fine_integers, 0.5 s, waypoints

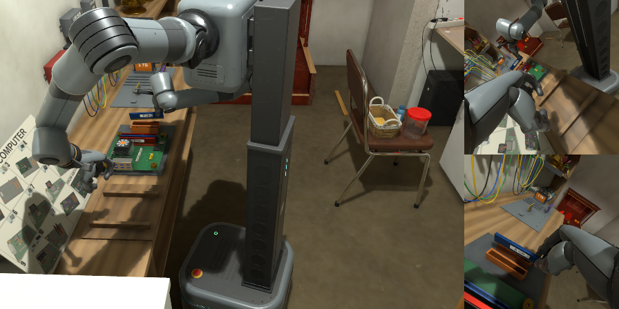R 364 -114 97, 18 -3 -98, 34 -94 9, 1, tips 17 38 124, 24 55 125, 6 54 124, -14 43 56. L 287 381 157, 0 0 -100, 1 100 0, 16, tips 17 -24 108, 26 -69 109, 6 -44 75, -13 -40 66. Base. Camera -325 1048 872, 25 -76 -60, -95 -31 0
36427,-11428,9705,30181,5424,2722,63,1658,3770,12357,2420,5516,12510,560,5449,12423,-1360,4317,5617,28695,38082,15677,-107,-31412,32,1599,1726,-2381,10769,2597,-6893,10915,560,-4368,7473,-1310,-4003,6616,0,0,0

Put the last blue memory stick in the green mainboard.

31957,-4272,8581,30173,5548,2618,0,2107,6286,11324,2323,3955,11830,560,4367,11846,-1343,4274,5654,28698,38072,15681,-105,-31414,33,1630,1720,-2391,10769,2560,-6902,10909,560,-4369,7428,-1316,-4002,6627,0,0,0
